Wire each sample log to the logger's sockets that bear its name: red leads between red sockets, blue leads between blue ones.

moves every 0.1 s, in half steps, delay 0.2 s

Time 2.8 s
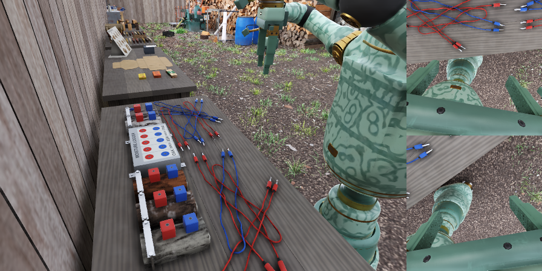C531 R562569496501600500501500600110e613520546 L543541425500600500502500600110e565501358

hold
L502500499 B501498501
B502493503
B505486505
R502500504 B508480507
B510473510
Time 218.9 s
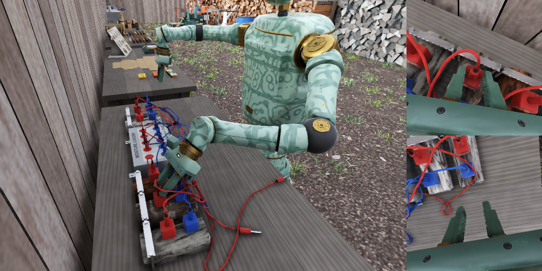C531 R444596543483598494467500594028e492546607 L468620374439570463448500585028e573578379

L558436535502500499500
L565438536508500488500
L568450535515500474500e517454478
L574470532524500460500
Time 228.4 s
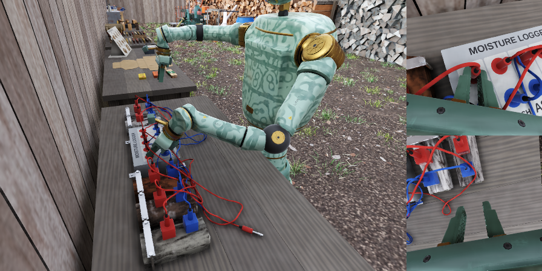C531 R445596543483598494467500594028e492546607 L449627428434574513518499598012e554597407

hold
L496514495
L500502496498500496516
L502498495
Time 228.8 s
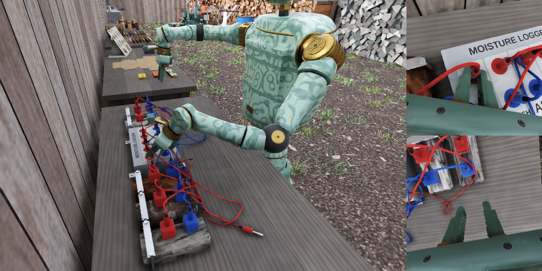C531 R445596543483598494467500594028e492546607 L449627428435575513518500598012e554597407

L501498497
hold
L504498505
L513486501
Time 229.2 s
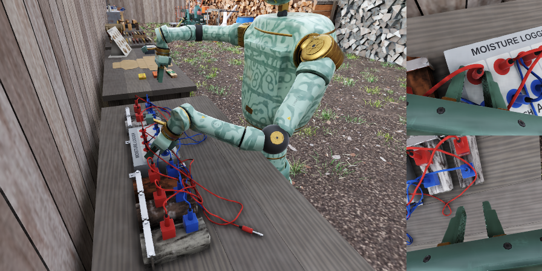C531 R444596542483598494467500594028e492546607 L449627427436576513519499598028e554597406

L529468497
L547444494
L557428487499500498500
L561424479497502486500
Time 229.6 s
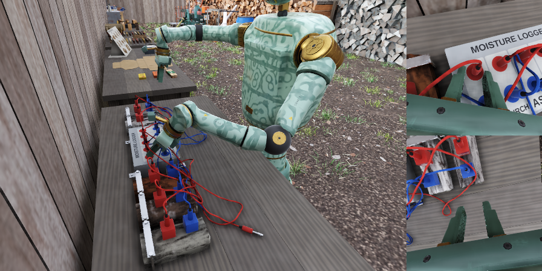C531 R444596543483598494467500594028e492546607 L453622427436576512519500598028e558597402

L562428468494504470500
L568442450491506456500
L575462435489508448500
L582480421489510446500
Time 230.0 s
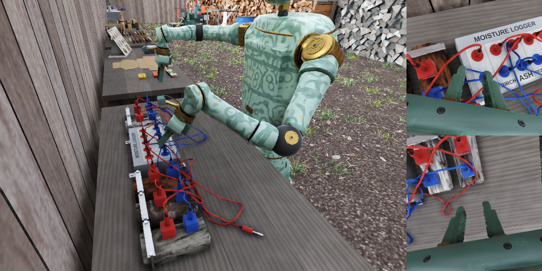C531 R444596543483598494467500594028e492546607 L466607421447584511520500598028e558587392

L586494415488510449500
L587506412487508453500
L587514412488506455500
L585522413488506455500
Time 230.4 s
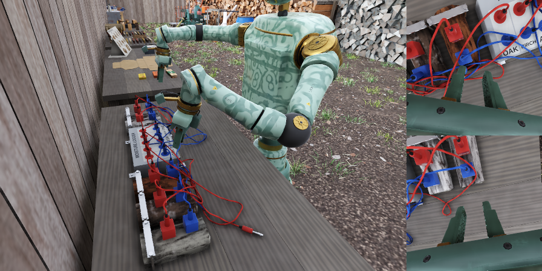C531 R444596543483598494467500594028e492546607 L483604405481598505527501596028e560573382

L583528414486508456500
L582534416487508458500e520484485
L579540418487506458500e517486489
L576548421484506457500e505478491
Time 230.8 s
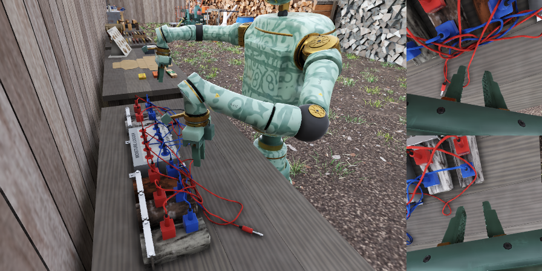C531 R444596543483598494467500594028e492546607 L500610387511599495532501595028e565567377

L574554422481508454500e494480496
L565564432480508452500e475494508
L554570443480508452500e459508521
L536560461484508461500e457518526
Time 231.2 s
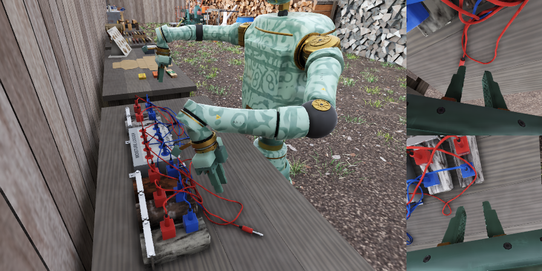C531 R444596543483598494467500594028e492546607 L516621371542589483537500593028e564564377

L521546478487506473500
L510526492492504486500
hold
hold
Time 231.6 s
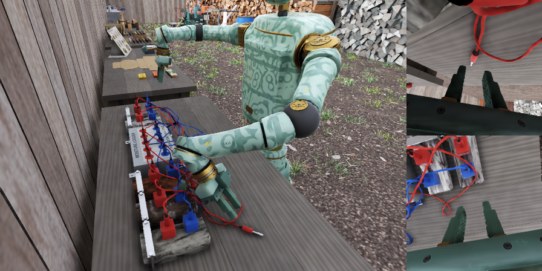C531 R444596543483598494467500594028e492546607 L523633363562574472541500591028e557568382

L500500500
hold
L502502499
L517516493
